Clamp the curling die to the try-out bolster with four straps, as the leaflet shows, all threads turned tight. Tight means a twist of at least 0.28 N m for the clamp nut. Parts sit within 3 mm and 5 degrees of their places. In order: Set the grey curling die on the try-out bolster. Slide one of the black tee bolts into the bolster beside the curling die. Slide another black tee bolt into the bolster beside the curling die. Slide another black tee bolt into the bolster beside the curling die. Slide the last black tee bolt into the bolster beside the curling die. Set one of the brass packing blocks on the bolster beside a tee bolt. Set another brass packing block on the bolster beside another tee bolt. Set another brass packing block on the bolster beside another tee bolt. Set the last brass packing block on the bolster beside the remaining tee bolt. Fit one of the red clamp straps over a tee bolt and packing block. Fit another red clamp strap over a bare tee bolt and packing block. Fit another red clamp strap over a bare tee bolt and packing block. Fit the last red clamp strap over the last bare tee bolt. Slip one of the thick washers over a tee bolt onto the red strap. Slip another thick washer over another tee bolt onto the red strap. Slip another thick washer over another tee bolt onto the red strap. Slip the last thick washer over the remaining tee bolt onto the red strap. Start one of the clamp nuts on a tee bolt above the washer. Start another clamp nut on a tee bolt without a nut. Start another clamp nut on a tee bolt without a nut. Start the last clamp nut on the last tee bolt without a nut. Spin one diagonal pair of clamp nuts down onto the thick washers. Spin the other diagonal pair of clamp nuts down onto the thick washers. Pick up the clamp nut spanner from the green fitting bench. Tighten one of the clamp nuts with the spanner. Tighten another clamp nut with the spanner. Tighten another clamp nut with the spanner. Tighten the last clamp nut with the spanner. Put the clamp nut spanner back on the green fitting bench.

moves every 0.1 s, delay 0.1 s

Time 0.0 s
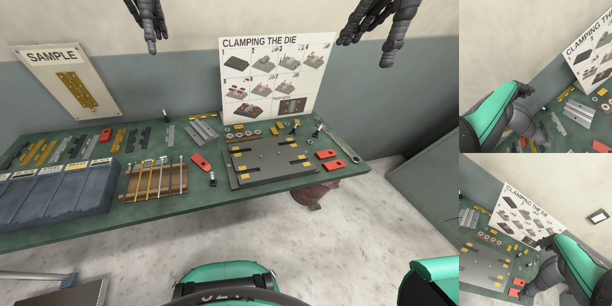C550 R562521333500600500490500599096t515488623i521606624m504606625r487607622l472604602e623521268 L462527359501600499510499401096t515512623i521394624m504394625r487393622l472396602e409519284

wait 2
Li501500500r500511501l500502501
Li502500500m501500500r500542494l502524507
Li502500500m502500500r502564467l506554496
Lr503551448l507561468
Ll504538454
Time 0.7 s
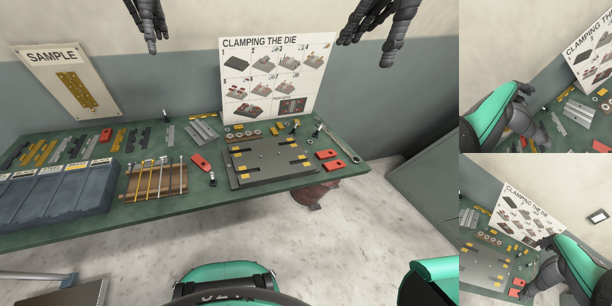C550 R562521333500600500490500600096t515488623i521606624m504606625r487607622l472604602e623521268 L462527359501600499510499400096t515512623i523395624m505394625r488437614l474423609e409519284

Ll502511463
Ll500500483
Lr500500495l501500494
Ll500500498
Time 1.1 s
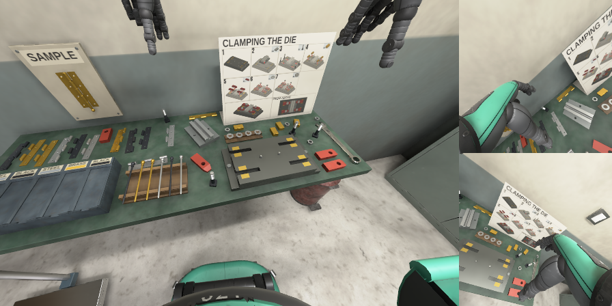C550 R562521333500600500490500600096t515488623i521606624m504606625r487607622l472604602e623521268 L462527359501600499510499400096t515512623i523394624m506394625r490460571l479461562e409519284

Ri501500500r500489501l500498501 Lr500500498
Ri502500500m501500500r500458494l502476507 Lr500500499
Ri502500500m502500500r502437467l506446496
Rm502500500r503449447l507439468
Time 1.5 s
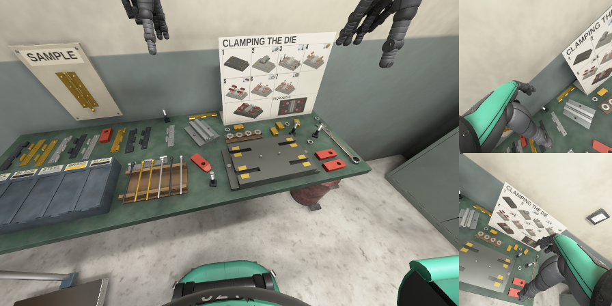C550 R562521333500600500490500600096t515488623i522605624m504606625r487590622l472598605e623521268 L462527359501600499510499400096t515512623i523394624m506394625r490460567l479461560e409519284

Rr502476456l505461455
Rr501496479l501489465
Rl500501483
Ri501498501r500501495 Li501502501
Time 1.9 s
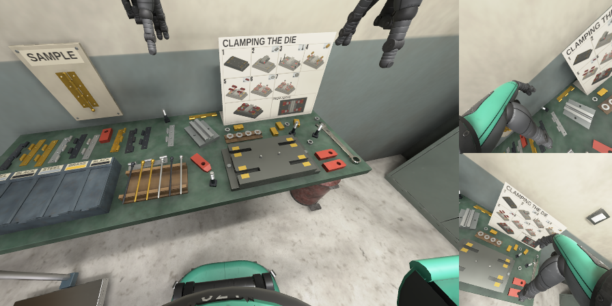C550 R562521333500600500490500600096t515488623i523606624m506606625r490539571l479538566e623521268 L462527359501600499510499400096t515512623i523394624m506394625r490460567l479461560e409519284

R500498500t500506501i500491501m500494500r500501496l501500497 L500498500t500494501i501509501m500506500
R499494500t500511501i500486501m500488500 L500495500t500489501i500514501m500512500
R494496501t500511501i500488500m500488500 L497497500500503499500t500489501i500512500m500512500
R486502502t500512500i500496500m500488500 L493504501501507497500t500488500i500504500m500512500
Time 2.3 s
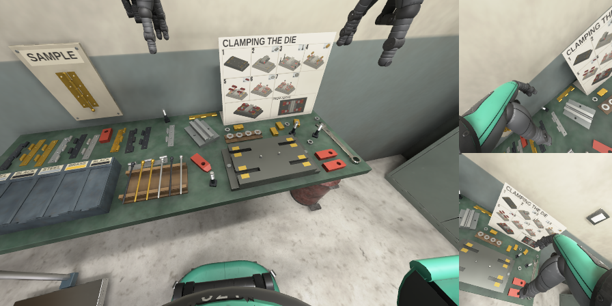C550 R562520333500600500490500599089t515494624i523596626m506600625r490540566l479539560e623520269 L463526360501600499510499400089t515506624i524404626m506400625r490460567l479461560e409519285

R476515504t500506500i500496500m500495500 L487519502501512495500t500494500i500504500m500505500
R466528507t500505500m500496500 L482534504501517494500t500498500i500501500m501500500
R460538508t500510501i500493500m500495500r500500499l500500499 L479547505501521492500t500489501i500507500m500505500r500499498l500500499
R457543508t500501500i500499500m500498500 L478554505500523491500t500498500i500501500m500502500r500499500l501500500
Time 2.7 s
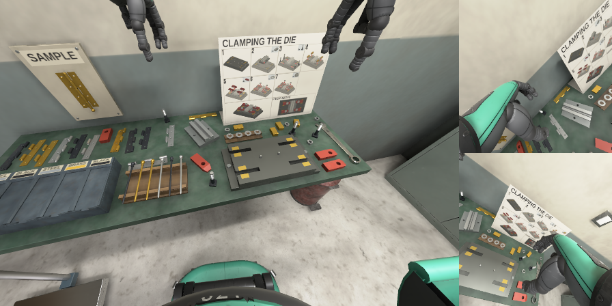C550 R553525335501600500490500600070t515504624i523589626m506590625r490540566l479539560e620520273 L458533361506600500493500400071t515497624i524411626m506409625r490460567l479461560e402526281

R459543507t500499500 L477557505499524491500t500492500i500503500m500504500r500500499l500500499
R464539507 L477557506499524491500t500504500i500498500m500499500r500500501l500500501e487529484
R473530505l500500501e488504515 L478556506498524491500t500503500
R482519503 L478556507498523492500m500499500
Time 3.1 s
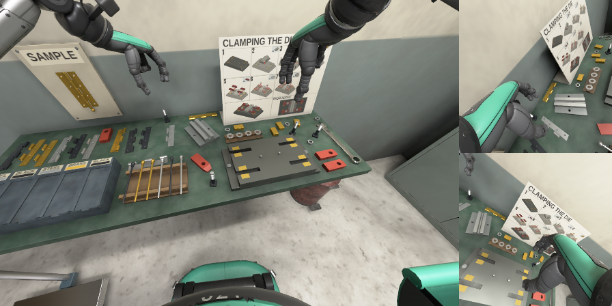C550 R537543338501600500490500600067t515506625i523588626m506588625r490540566l479539559e614523282 L450556362518598495460503408062t515491625i524413626m506412625r490460566l479461559e395540273

R491509502 L480552506498521493500
L483546505497519494500
R500500500 L487534504497515496500
L492522502498510497500
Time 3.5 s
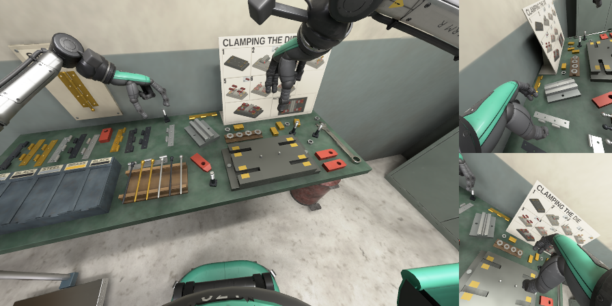C550 R531548339501600500490500600067t515505625i523588626m506588625r490540566l479539560e612524285 L441578364526595484435505425067t515494625i524412626m506412625r490460566l478461560e398549275

Rr500500501 L496511501500505499500
L498504500500502500500
hold
hold
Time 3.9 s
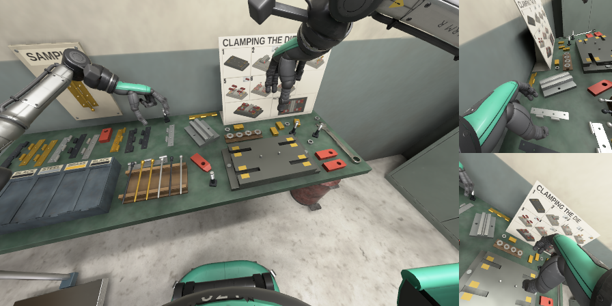C550 R531548339500600500490500600067t515505625i523588626m506588625r490540566l479539560e611524285 L439584365527594479428506431067t515494625i524412626m506412625r490460566l478461560e402551278

hold
B500501494
B499505480
B497510461
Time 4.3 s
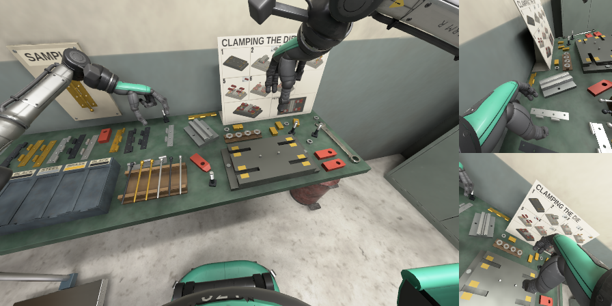C550 R531548339500600500490500600067t515505625i523588626m506588625r490540566l479539560e611524286 L439584365527594479428506431067t515494625i524412626m506412625r490460566l478461560e402551277

B496515447
R499499498 B496517439
B497516439
B497514447
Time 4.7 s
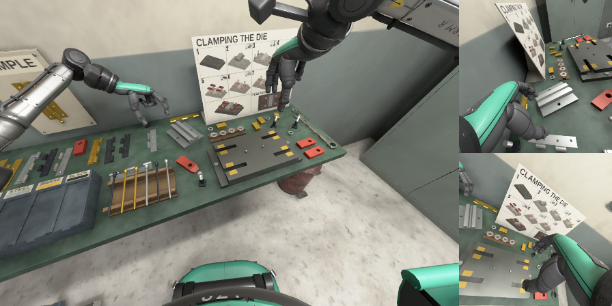C550 R531548339500600501490500600067t515505625i523588626m506588625r490540566l479539560e611524288 L439584365527594479428506431067t515494625i524412626m506412625r490460566l478461560e401551276

B498510462
B499505481
hold
hold
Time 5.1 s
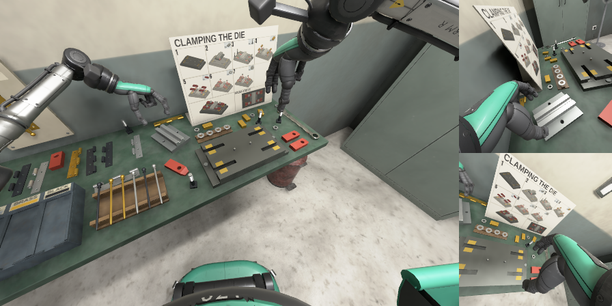C550 R531548339500600500490500600067t515505625i523588626m506588625r490540566l479539560e612524285 L439584365527594479427506431067t515494625i524412626m506412625r490460566l478461560e402551278

hold
hold
hold
R495502500500501501500 L500502500
R489505502500503502500 L501505500
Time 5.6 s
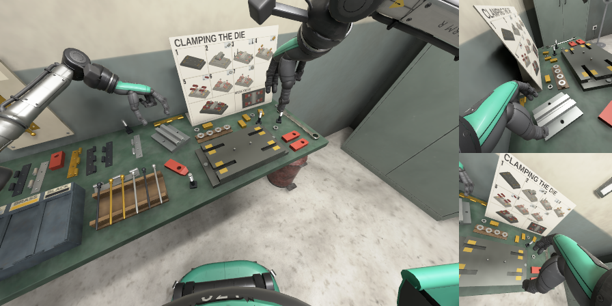C550 R531548339500600500490500600067t515505625i523588626m506588625r490540566l479539560e612524285 L439584365527594479428506431067t515494625i524412626m506412625r490460566l478461560e402551278

R478511504500505503500 L501508500
R467517505501507504500 L500509500
R457523506501510506500 L500509500
R452526507501511507500 L500507501
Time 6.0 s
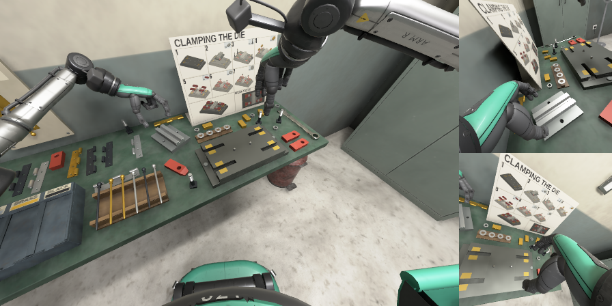C550 R523553340496600501497499600067t515505625i523588626m506588625r490540566l479539560e606525290 L439587365527594479427506431067t515494625i524412626m506412625r490460566l478461560e402552278

R449528507502512507500
R449528507503512507500
R449528507503512507500
R450528507503512507500
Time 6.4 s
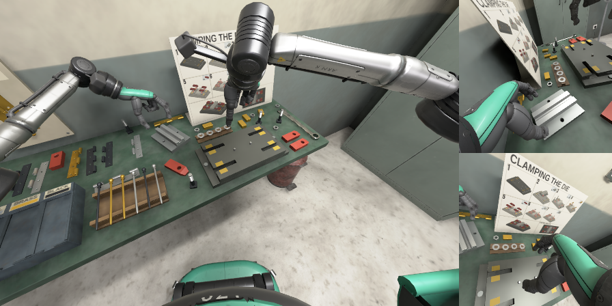C550 R501564343487599504514497599067t515505625i523588626m506588625r490540566l479539560e589529301 L439589365527594479428506431067t515494625i524412626m506412625r490460566l478461560e403553278

R450528507503512507500 L500500499
R450529507503511507500
R450528507504511507500
R453527506504511506500
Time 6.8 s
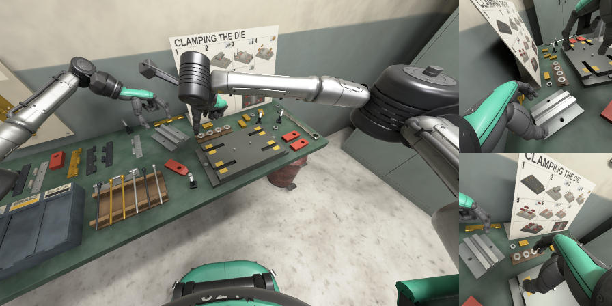C550 R480576347479597511531496595067t515505625i523588626m506588625r490540566l479539560e568534307 L439589365527594479428506431067t515494625i524412626m506412625r490460566l478461560e403553277

R460523505504510505500
R468519504503508504500
R479514503502505503500
R489508502
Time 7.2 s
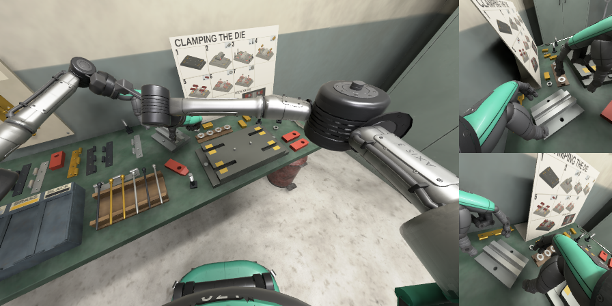C550 R462586349474595519544494590067t515505625i523588626m506588625r490540566l479539560e549540307 L439589365527594479428506431067t515494625i524412626m506412625r490460566l478461560e403553277

R496504501501501501500 L501499500
hold
hold
hold
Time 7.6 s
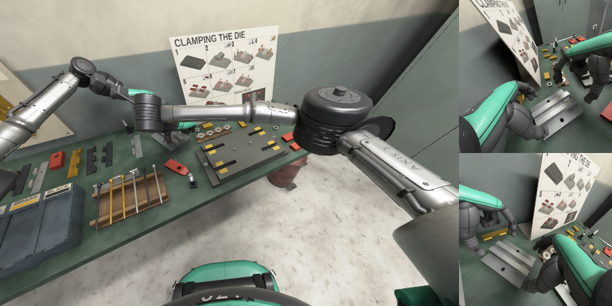C550 R459588350473594521546494588067t515505625i523588626m506588625r490540566l479539560e546541306 L439589365527594479428506431067t515494625i524412626m506412625r490460566l478461560e403553278

hold
R499502501t500502500i500498500m500497500 L499503501t500498500i500502500m500503500
R498506502t500504500i500496500m500495500 L499507502t500496500i500504500m500505500
R497513503t500504500 L498514503m500505500
R496517504t500504500i500496500m500495500 L498518504501501500500t500496500i500504500m500505500
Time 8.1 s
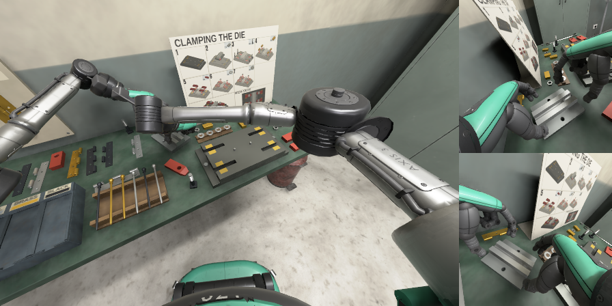C550 R458590350473594521546494588062t515508625i523585626m506585625r490540566l479539560e545542306 L439591366527594479428506431062t515492625i524414626m506415625r490460566l478461560e403553278

R496518503t500504500i500496500m500495500 L497519504t500497500i500504500m500505500
R497516502t500504500i500495500m500495500 L498516503t500497500i500504500m500505500
R499511501t500504500i500495500m500495500 L499511501t500497500i500505500m500505500
R500506500t500504500i500495500m500495500 L500507500t500496500i500505500m500505500
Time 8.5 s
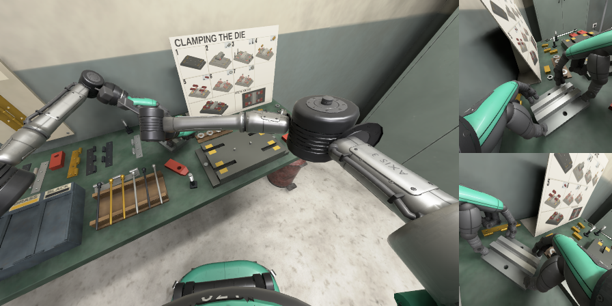C550 R457597352473594521546494588052t515512625i523580626m506579625r490540566l479539560e543545305 L438598367527594480427507432053t515488625i524419626m506421625r490460566l478461560e406555279

R500503499t500504500i500495500m500495500 Lt500496500i500505500m500505500
Rt500504500i500495500m500495500 Lt500496500i500506500m500505500
Rt500504500i500494500m500495500 Lt500496500i500506500m500505500
Rt500505500i500494500m500495500 Lt499496500i500506500m500505500
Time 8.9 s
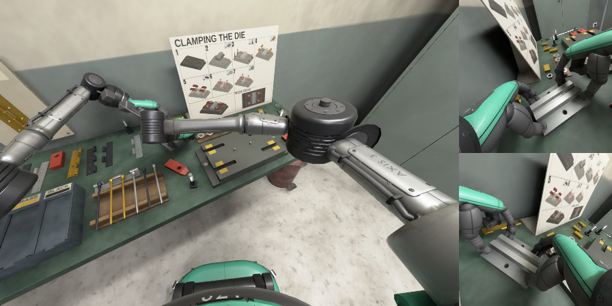C550 R457598352472594521546494588042t515517625i523574626m506573625r490540566l479539560e543546305 L438600367527594480427507432043t516484625i524426626m506427625r490460566l478461560e406556280

Rt500505500i500500499m501500500 Lt499495500i500501500m500505500
Rt500505500i500501500m500501500 Lt499495500m500505500
Rt500508499i500494499m500496499r500500499l500500499 Lt500495500m500500499
Rt501523494i499484497m499486496r500500497l500500497 Lt500492499i499506499m500505499r500500499l500500499
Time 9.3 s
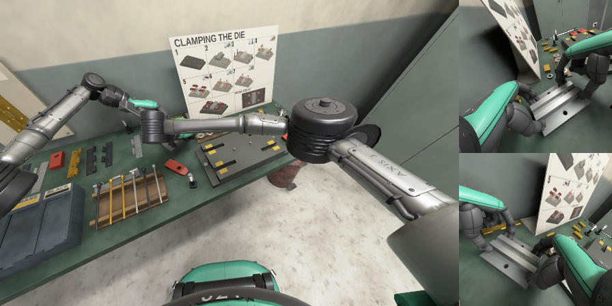C550 R457598352473594521546494588037t516520625i524574626m506573625r490540566l479539560e543546305 L438600367527594480427506432036t515480625i524426626m506430626r490460566l478461560e406556280

Rt503537486i498476493m499479492l501500497 Lt502477494i499515497m500513495r500500497l501500498
Rt504540483i497475492m499481492r500500497 Lt503463486i498523494m499521492l501500497
Rt504542483i497474492m499480492r500500497l501501497 Lt504459482i498524492m499522489r500500497
Rr500500497 Lt504458482i497525492m499523490r500500497l501500497
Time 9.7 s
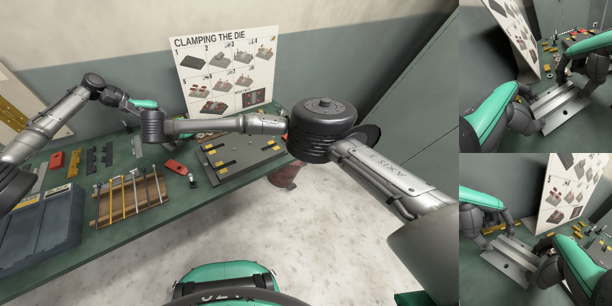C550 R457598352473594521547494588032t516523624i524571625m506568625r490540563l479539557e543546305 L438600367527594480427506432032t516477624i524428626m506432625r490460564l479461558e406556279

Rr500500497
Rt503541482r500500497l500500498 L500499499500500500500r500500497l500500498
R500499500 Lr500500497l500500498
Rr500501497l500500498 L500498499
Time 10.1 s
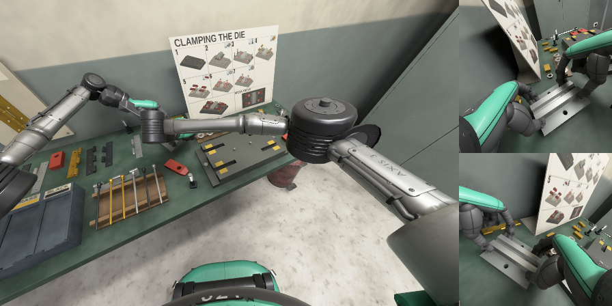C550 R457598352473594521547494588032t516523624i524571626m505568625r490540559l479540554e543546305 L438600367527594480427506432032t516477624i524429626m506432625r491460561l479461555e406556279

R500497500 L500497499r499499497l500499498
R500494499 L500494499
R500490499r499501499l500501499 L500489499
R500484499 L500483499t503458482r500499499l500499499
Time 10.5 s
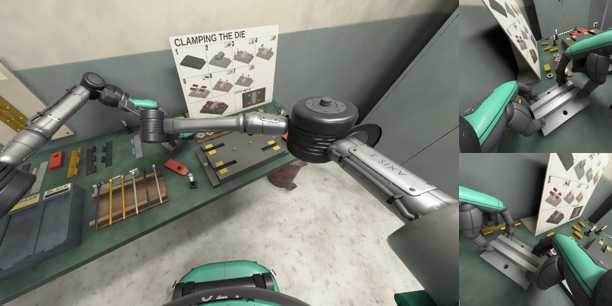C550 R457598351473594520547494588032t515522624i524570626m505568625r490541557l479540552e543545305 L438599367527594479427506432032t516478625i524429626m506432625r490459558l479460553e406556279

R500477499 L501476499
R502471498t504542482r500502499l500501499 L502473498
R505470497 L505469498r500499499l500499499
R509472495500501500500 L510471497500502500500
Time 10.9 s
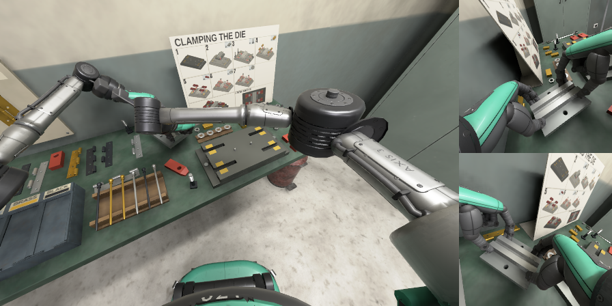C550 R457590351473594521547494588032t515522624i524570626m505568625r490542556l478542551e543542305 L439592367527594480427506432032t516478625i524429626m506432625r490458557l478459552e405554278

R515476493500502500500 L516475496500504500500
R520480491500503500500 L523480494500505500500e502494503
R527485490500505500500 L530485493500505500500e503496503
R531489488500506500500 L535489492500506500500e506499504
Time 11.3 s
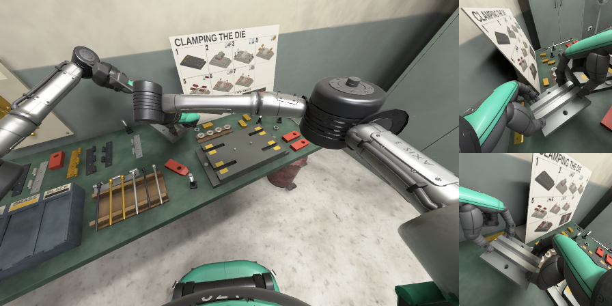C550 R464582349474594522550494586032t515522624i524570626m505568625r490543556l478542551e548538306 L446583365526594478424506435032t516478625i523429626m506432625r490458556l478458551e405551279

R534492487500506500500e527493502 L538492491500507500500e508501505
R535494486500506500500e528489501 L540495491500507500500e509502506
R536496486500506500500e527483500 L541496491500507500500e511503506
R536496486500506500500e527484498 L541496490500507499500e513503507
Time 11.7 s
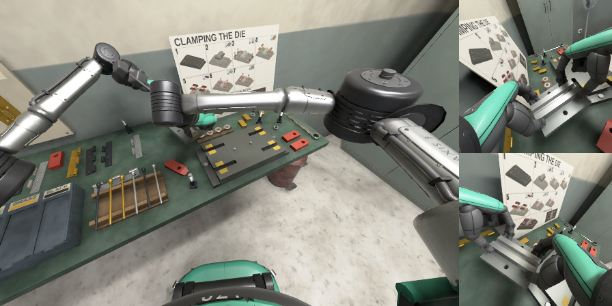C550 R478580344476594524558494581032t515522624i524570626m505568625r490543556l478542551e559535307 L461582362524594476419506442032t516478625i523429626m506432625r490458556l478458551e408551281

R536496486500506500500e527487497 L541496490500507499500e514502507
R536496486500507500500e526485496 L541496490501508500500e515501508
R536497486500507500500e525487495 L541496490501508500500e517501509
R536497487500506500500e525485494 L541496491500507500500e519499509
